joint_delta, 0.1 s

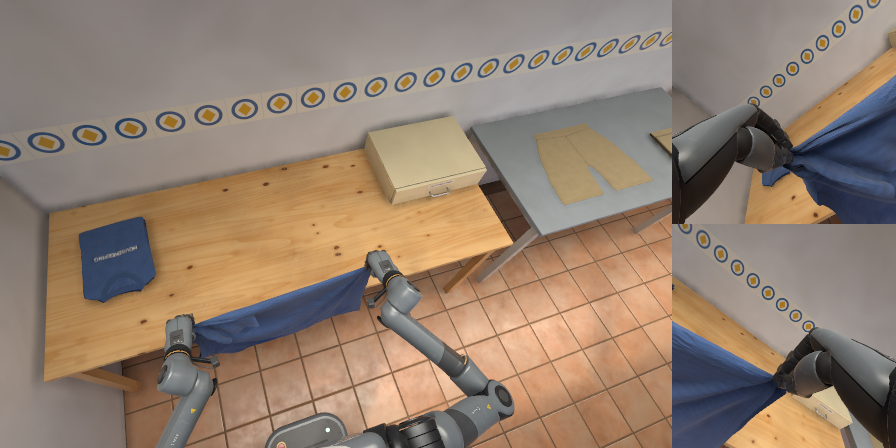R joints -4 62 -5 131 29 -58 43, 554 -322 1276, 31 1 -95, 95 1 31, 0, tips 13 43 123, 23 45 123, 6 54 124, -13 47 121. L joints -1 46 -17 134 9 -67 44, 535 249 1239, 31 1 -95, -95 0 -31, 0, tips 17 -43 123, 25 -58 123, 6 -52 126, -13 -49 120. Torso joints 932. Base. Camera 167 10 2379, 45 -22 -87, -31 -95 8

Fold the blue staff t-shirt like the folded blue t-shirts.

R498477461470463525496500t508533482i498483491m500489495r500500500 L481484479466473539501500t505466481i498517493m500514492r500500501 B500500500
